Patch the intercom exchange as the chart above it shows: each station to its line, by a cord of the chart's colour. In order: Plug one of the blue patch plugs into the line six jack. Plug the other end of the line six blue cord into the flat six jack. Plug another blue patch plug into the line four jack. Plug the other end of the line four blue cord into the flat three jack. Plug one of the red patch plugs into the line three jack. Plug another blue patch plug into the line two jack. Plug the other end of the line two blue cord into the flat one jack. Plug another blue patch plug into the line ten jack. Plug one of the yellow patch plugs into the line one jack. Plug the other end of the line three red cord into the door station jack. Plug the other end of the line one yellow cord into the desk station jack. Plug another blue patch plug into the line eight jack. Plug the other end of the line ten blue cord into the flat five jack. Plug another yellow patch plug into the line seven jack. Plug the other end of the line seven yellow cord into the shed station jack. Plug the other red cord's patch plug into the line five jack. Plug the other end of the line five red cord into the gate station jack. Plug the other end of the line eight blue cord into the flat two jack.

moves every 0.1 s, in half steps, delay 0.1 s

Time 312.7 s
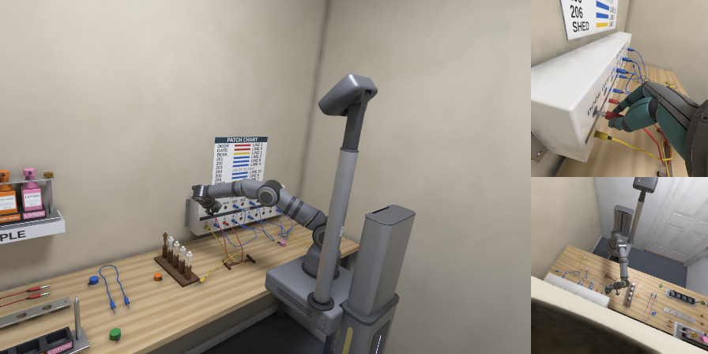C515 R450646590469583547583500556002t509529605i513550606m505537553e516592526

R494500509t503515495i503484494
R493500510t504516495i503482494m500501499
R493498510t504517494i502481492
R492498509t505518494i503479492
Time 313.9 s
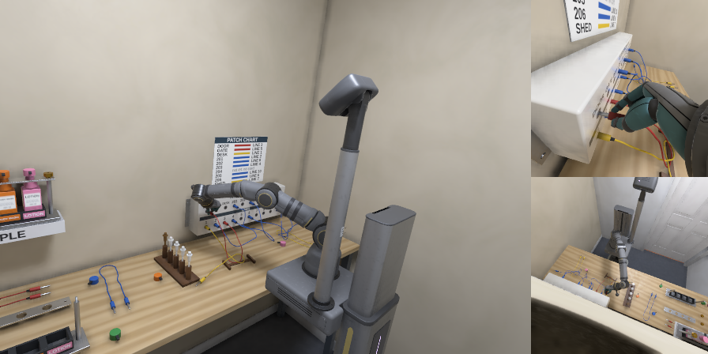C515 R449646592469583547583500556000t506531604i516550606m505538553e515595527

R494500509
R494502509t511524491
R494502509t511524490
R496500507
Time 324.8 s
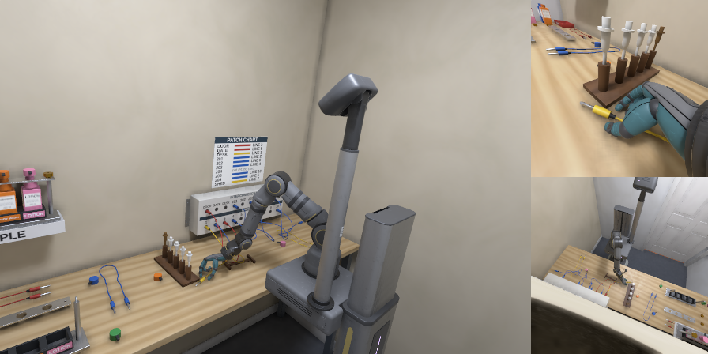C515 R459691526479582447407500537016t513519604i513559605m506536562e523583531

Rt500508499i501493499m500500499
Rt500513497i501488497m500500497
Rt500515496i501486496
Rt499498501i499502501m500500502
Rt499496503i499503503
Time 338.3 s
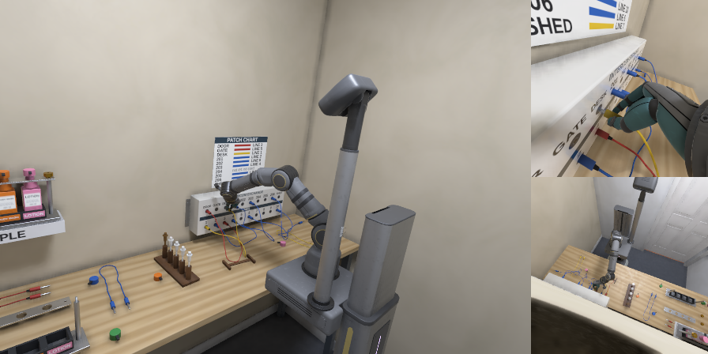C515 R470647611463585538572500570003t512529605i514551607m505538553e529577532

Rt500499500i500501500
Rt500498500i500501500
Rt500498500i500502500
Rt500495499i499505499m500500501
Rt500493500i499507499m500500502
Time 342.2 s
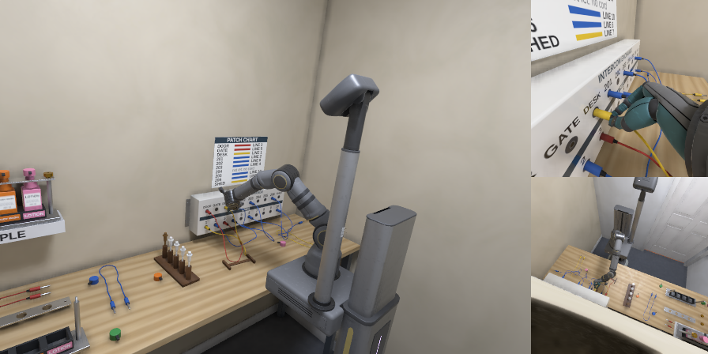C515 R471647610452571552574500568000t510530605i514543605m505537556e528575527

hold
hold
R492504503t504518493i503483492
R500504494t503507497i501496498m500500503
R501504493t503495499i499510500m500501506
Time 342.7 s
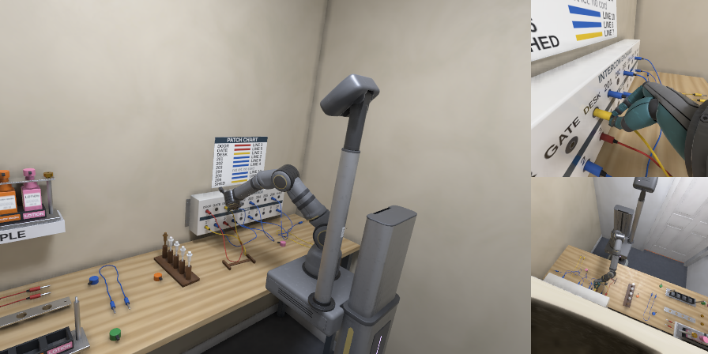C515 R471647610452571552573500568000t510530605i514544606m505537554e528575527

R504500493t502490500i499514500m500501507
R507492493t501488500i499514499m500500502
R513484490t500493500i499509499m500500502
R521480481500498500500i500503500
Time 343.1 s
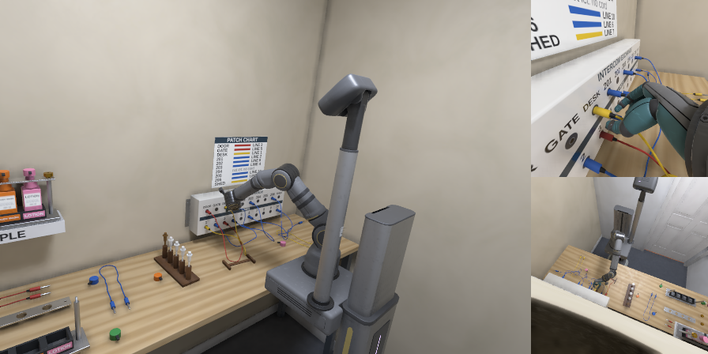C515 R472647609452571551573500568014t513521604i513558605m505537560e529574526

R531476471499496501500
R546472458496482504500i500499500m500500501
R560472447493470507500i500499500
R572474434496458501500m500500501
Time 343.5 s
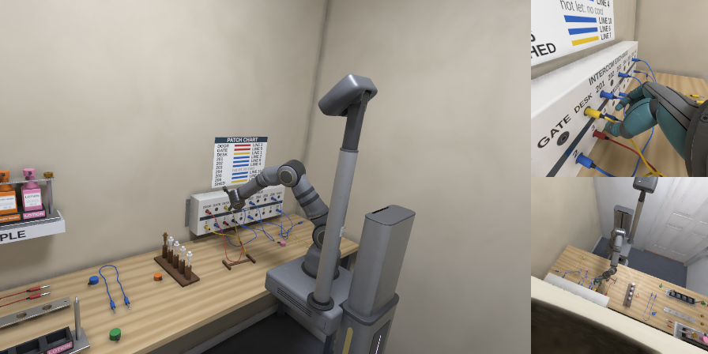C515 R476643604448571549570502572016t513520604i513559605m506537561e534569523

R581478422503456494500
R575486422512462484500
R564492431522474477500
R550496445528484474500
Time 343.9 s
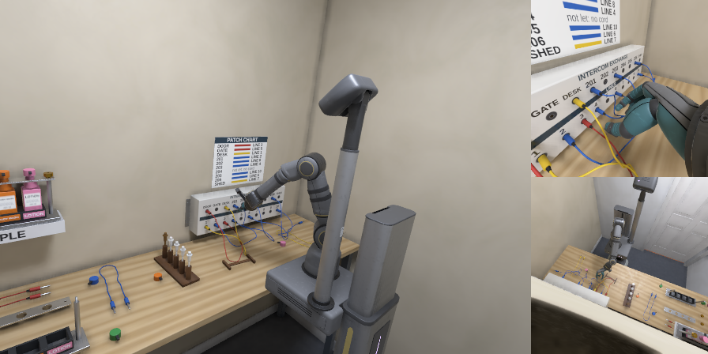C515 R488640592441571538553498585016t513520604i513559605m506537562e550559518

R539496457528490477500
R529496467522492483500
R524498476515494487500
R515498484510496493500
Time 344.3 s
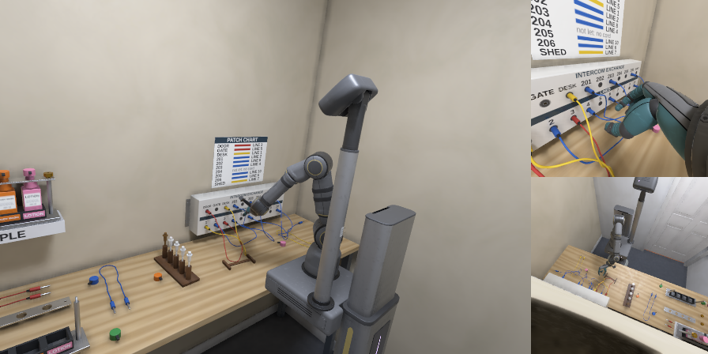C515 R494639585447572545546480587016t513520604i513559605m506537562e556556515

hold
hold
hold
hold
B500502500
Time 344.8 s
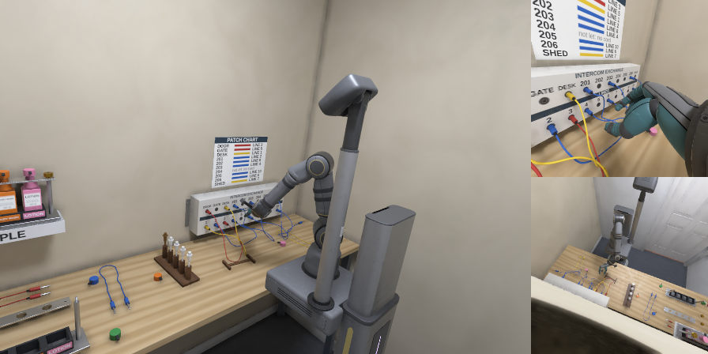C515 R495639584448572546544476586016t513520604i513559605m506537562e557556515

B500508500
B500516500
B500526500
B501535500
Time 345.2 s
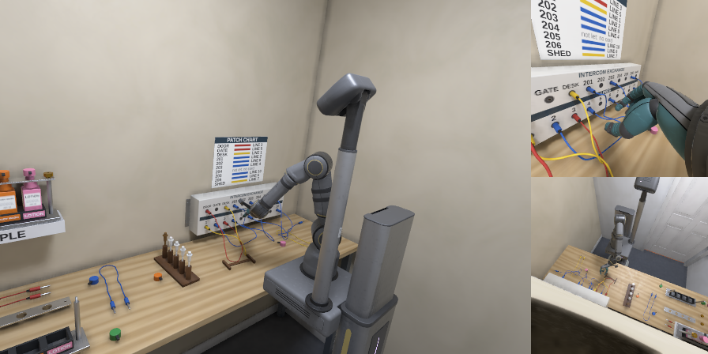C515 R492639581448572546544476586016t513520604i513559605m506537562e555556513

B501543500
B501549500
B500556500
B500561500
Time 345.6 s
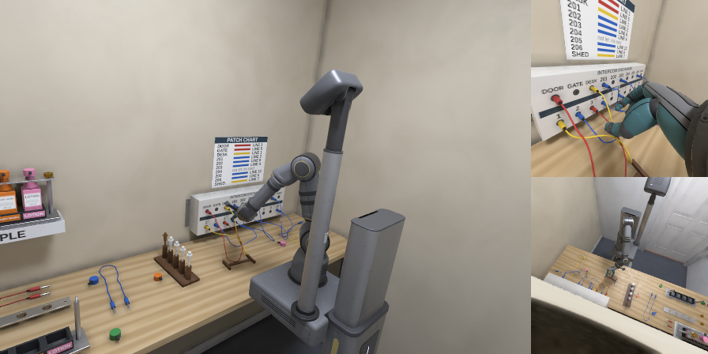C515 R479639568448572546544476586016t513520604i513559605m506537562e543556501

B501566499
B501570499
B501572500
B500573500
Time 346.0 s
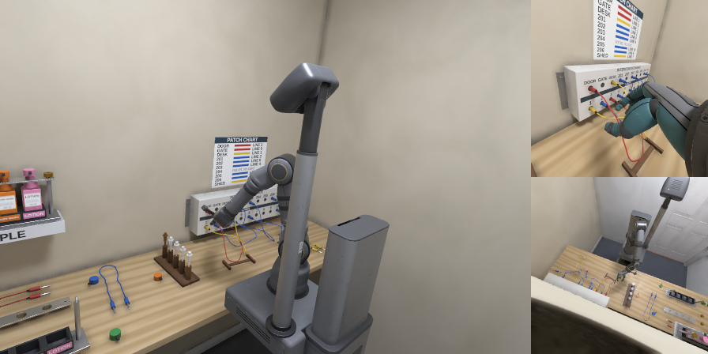C515 R458639549448572546544476586016t513520604i513559605m506537562e523556483

B501574500
B501573500
B501571500
B501567499
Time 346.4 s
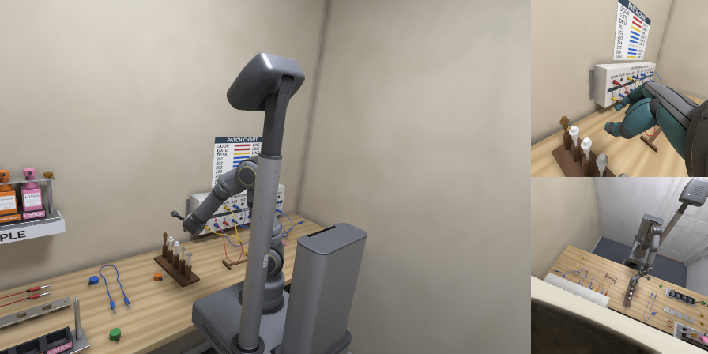C515 R436639528448572546544476586016t513520604i513559605m506537562e501556462

B501563499
B500558500
B500552500
R501500501 B500544500
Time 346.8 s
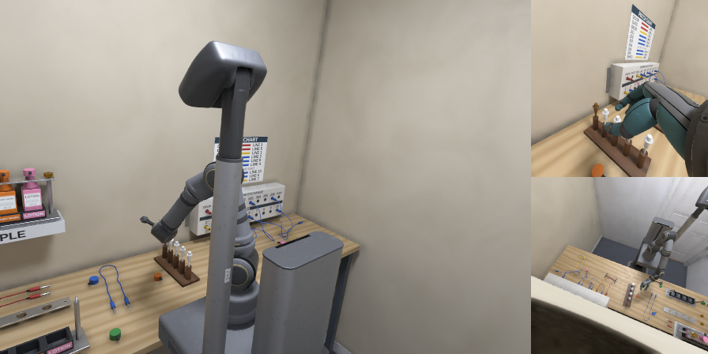C515 R417639511449572547544476586016t513520604i513559605m506537562e481556444

B501536500
B501528500
B500520500
B500511500
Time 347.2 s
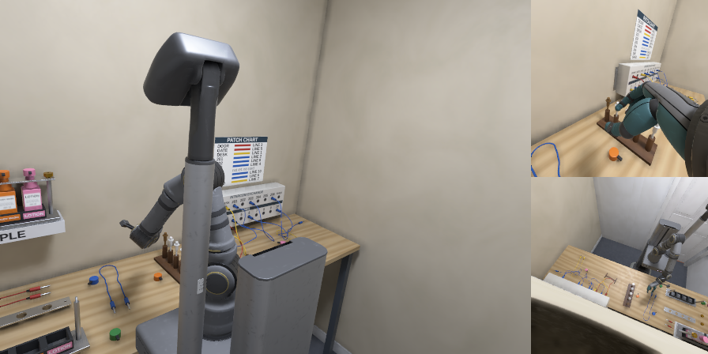C515 R407639501449572547545476586016t513520604i513559605m506537562e469556433

hold
hold
hold
hold
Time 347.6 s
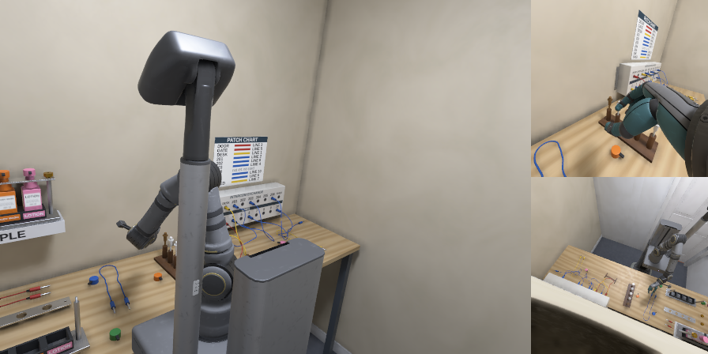C515 R406639500448572547545476586016t513520604i513559605m506537562e467556431

hold
hold
hold
R485500513506492500500
R468500525511484500500
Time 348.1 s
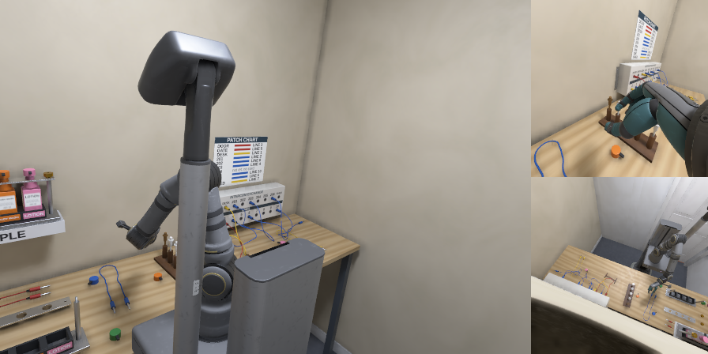C515 R406639500448572547544476586016t513520604i513559605m506537562e467556431

R444500535518470501500
R429500537524458501500
R418502527526444502500
R414502514527434504500
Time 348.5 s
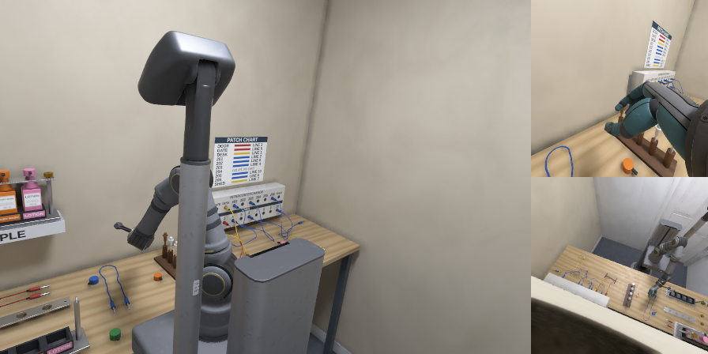C515 R397639505441567545531467589016t513520604i513559605m506537562e462558432

R416502497524428504500
R419502483521424504500
R426504473517422502500
R433506466513420504500
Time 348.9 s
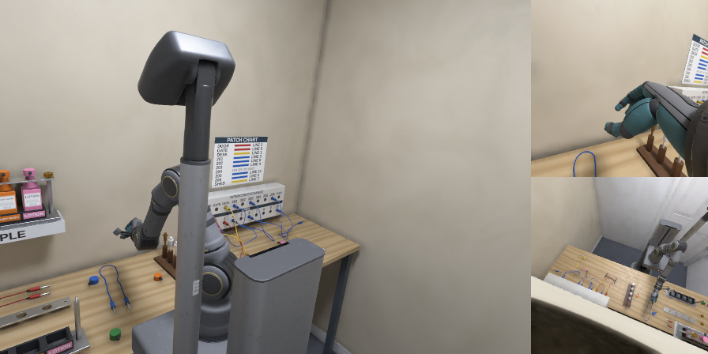C515 R383639504427561529498455589016t513520604i513559605m506537562e455561436

R441514460510420504500
R450522457507418501500
R462534458504418501500
R474544461501418499500
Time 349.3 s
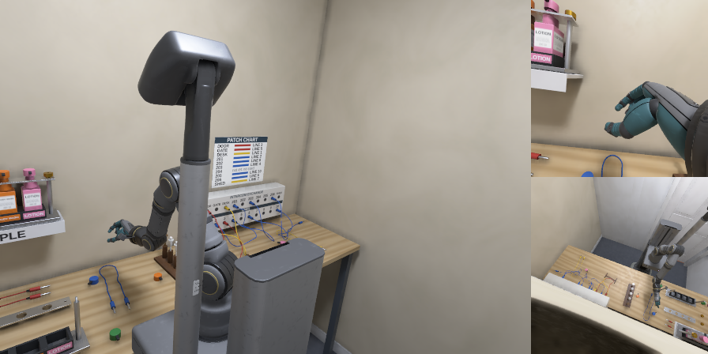C515 R374641498420560500463450578016t513520604i513559605m506537562e452564442

R488554466497418497500
R499558472494418494500e460564564
R509560479494418492500e460572564
R515560481496420490500e462576560
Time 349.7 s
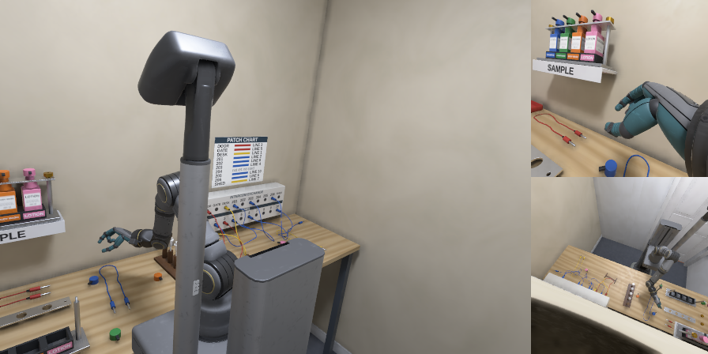C515 R371649492428561467433451555016t513520604i513559605m506537562e447572452

R520558485500420486500
R521556487502422483500
R518554487507422481500
R518552487511424477500
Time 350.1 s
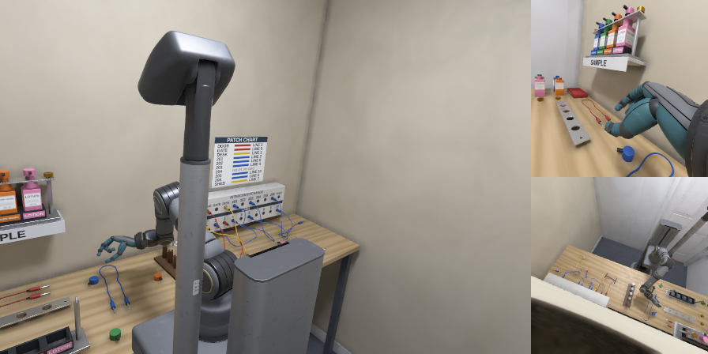C515 R374658488452565441413456522016t513520604i513559605m506537562e441584461

R517550486515426476500
R515550484519428471500
R514550483522432468500
R514552480525434466500
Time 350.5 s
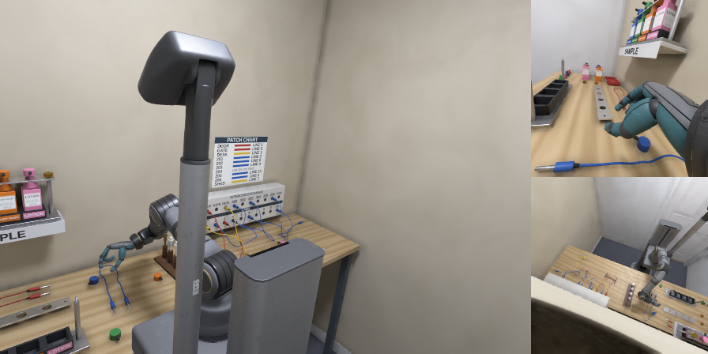C515 R378666486487574434407468483016t513520604i513559605m506537562e437596466

R512550479523440464500
R512550479523446464500
R512548479521458470500
R512546481515468476500
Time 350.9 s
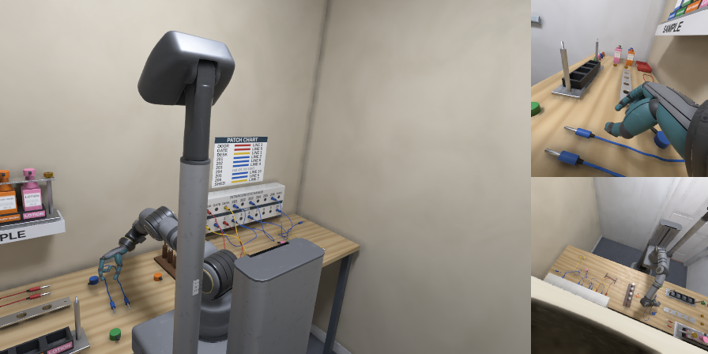C515 R381674483522580445413490451016t513520604i513559605m506537562e432607465

R511542483510480484500
R511536486
R510524490
R506512494
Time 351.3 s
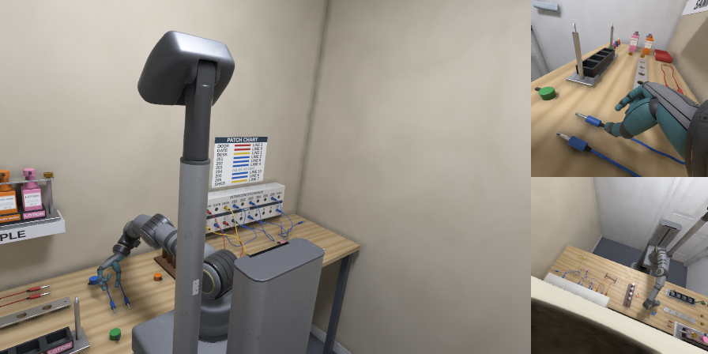C515 R383681480535581452419500441016t513520604i513559605m506537562e430613464

hold
hold
hold
R508508489
R517520477
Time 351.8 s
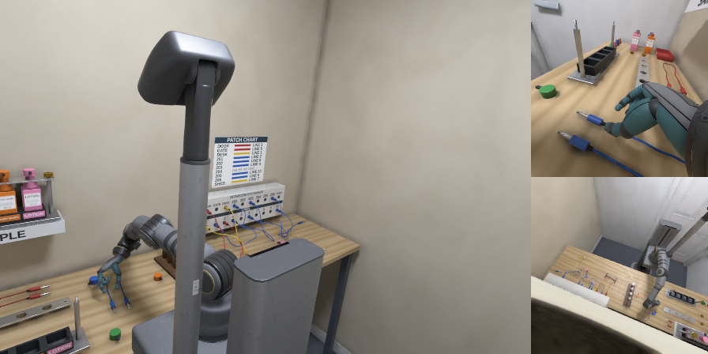C515 R383682480535581452419500441016t513520604i513559605m506537562e430613463

R525532468
R528538466
R525540468500498500500
R519536477
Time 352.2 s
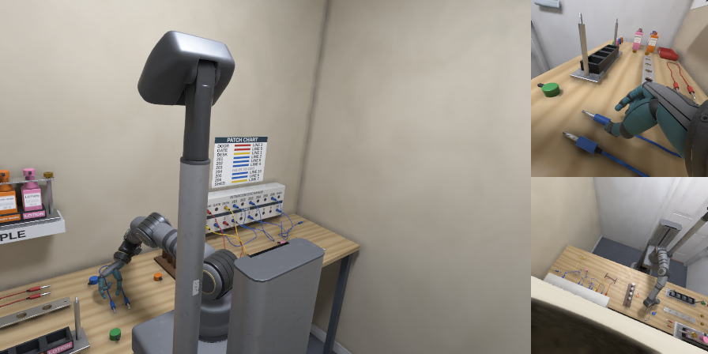C515 R386686476535581452419500441016t513520604i513559605m506537562e428610461

R512528484
R508522491
hold
hold
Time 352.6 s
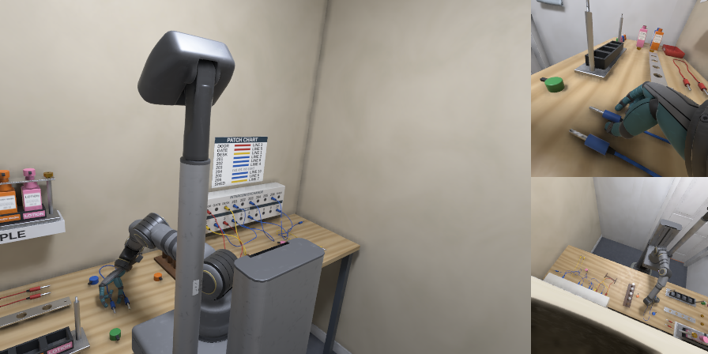C515 R388691472535581453420500441016t513520604i513559605m506537562e428611459

hold
Rt500504500i500495499
Rt500510498i501489497m500500498
Rt501516496i502484495m500500497
Rt500515496i502487496
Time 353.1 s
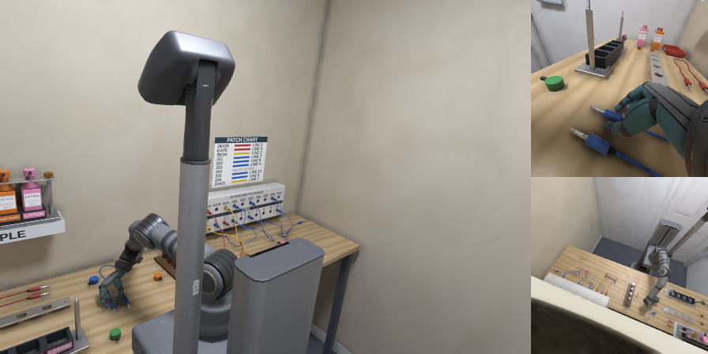C515 R389692472535581453420500440011t514522604i513554604m506537562e427611459

Rt500508498i501494499m500500497
Rt500509497i501493498
Ri501492497m500500497
Rt500511497i501489497
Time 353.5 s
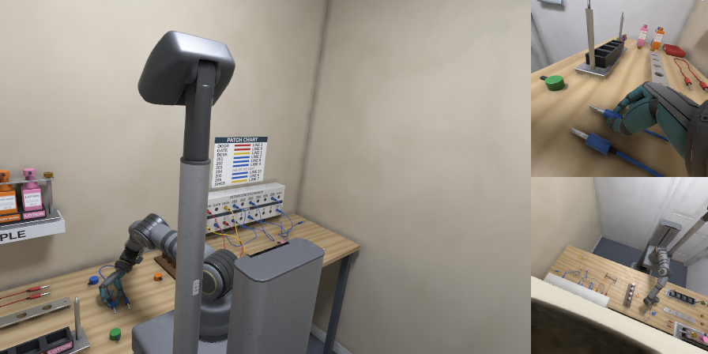C515 R389692472535581453420500440003t514528603i514549603m506537558e427611459

Rm500500497
hold
Rt500513496i502488495m500500498
hold
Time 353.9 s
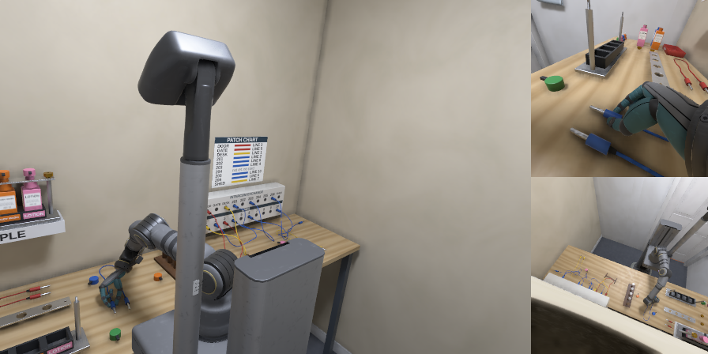C515 R389692472535581453420500440003t514528603i514549604m506537555e427611459

hold
R501480501m500501499
R501456501499502501500
R501418504496508504500t500510497i502490497
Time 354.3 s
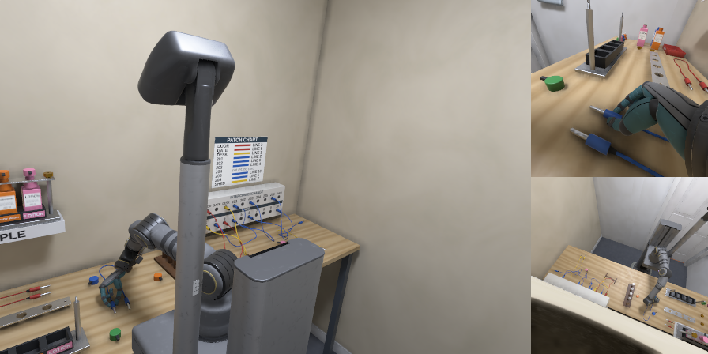C515 R389692472535581453420500440003t514528603i514549604m506537554e427611459

R502388507490514507500t500505499i501495499m500500499
R502360513486522512500t499504499i500496499
R502342521482528513500
R501332531479532516500t500505499i500495498m500500501
